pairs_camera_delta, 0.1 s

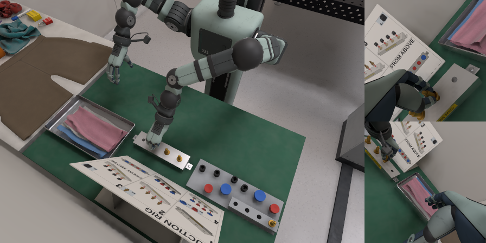R -232 -190 854, 2 52 86, -50 74 -44, 81, tips 12 -11 103, 18 88 105, 4 90 105, -11 90 102. L -106 84 827, -5 55 84, 49 -72 50, 5, tips 13 -29 104, 19 -47 105, 5 -46 105, -8 -37 46. Base. Camera 802, -1 -52 -85

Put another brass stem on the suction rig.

R: position x=+0 y=+0 z=+0 thumb thumb_x=+0 thumb_y=+0 thumb_z=+0 index index_x=+0 index_y=+1 index_z=-1 middle middle_x=+0 middle_y=+0 middle_z=+0 ring ring_x=+0 ring_y=+0 ring_z=+0 | L: position x=+0 y=+3 z=+3 grip=-5 thumb thumb_x=+2 thumb_y=-10 thumb_z=-3 index index_x=-2 index_y=+10 index_z=-4 middle middle_x=+0 middle_y=+1 middle_z=-1 ring ring_x=+0 ring_y=+0 ring_z=+0 | base forward=+0 left=+0 turn_left=+0.0
